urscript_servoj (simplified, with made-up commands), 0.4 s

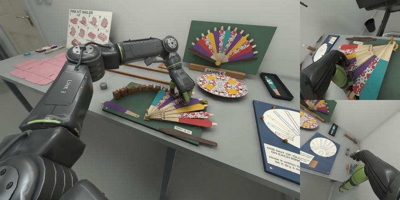R joints 143 63 -97 85 97 -98 22, 441 -386 1162, 0 0 -100, 100 0 0, 96, tips 15 -12 123, 21 106 124, 4 106 125, -13 107 122, -28 104 102. L joints 103 41 -104 69 140 -85 -86, 504 198 888, -1 -3 -100, 36 93 -4, 11, tips 17 -28 106, 18 -64 108, 6 -44 72, -10 -40 64, -21 -39 58. Torso joints 274. Base. Head 35 40. Camera 91 49 1253, 63 44 -64, 58 -82 0
right: servoj([2.4949, 1.0999, -1.6961, 1.4913, 1.6884, -1.7042, 0.3919])
right: rq_move(0)
right: set_thumb([0.015, -0.012, 0.123])
right: set_index([0.021, 0.106, 0.124])
right: set_middle([0.004, 0.106, 0.125])
right: set_ring([-0.013, 0.107, 0.122])
right: set_little([-0.028, 0.104, 0.102])
left: servoj([1.7970, 0.7183, -1.8129, 1.2121, 2.4427, -1.4828, -1.5082])
left: rq_move(226)
left: set_thumb([0.017, -0.028, 0.106])
left: set_index([0.018, -0.064, 0.108])
left: set_middle([0.006, -0.044, 0.072])
left: set_ring([-0.010, -0.040, 0.064])
left: set_little([-0.021, -0.039, 0.058])
set_torso([0.274])
set_base([0.000, 0.000, 0.0000])
set_head([0.6163, 0.6932])

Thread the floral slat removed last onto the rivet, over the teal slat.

left: servoj([1.8029, 0.7169, -1.8083, 1.2079, 2.4433, -1.4919, -1.5035])
left: rq_move(231)
left: set_thumb([0.017, -0.029, 0.105])
left: set_index([0.018, -0.062, 0.107])
left: set_middle([0.006, -0.044, 0.070])
left: set_ring([-0.010, -0.041, 0.062])
left: set_little([-0.021, -0.040, 0.056])
set_base([0.000, 0.000, -0.0001])
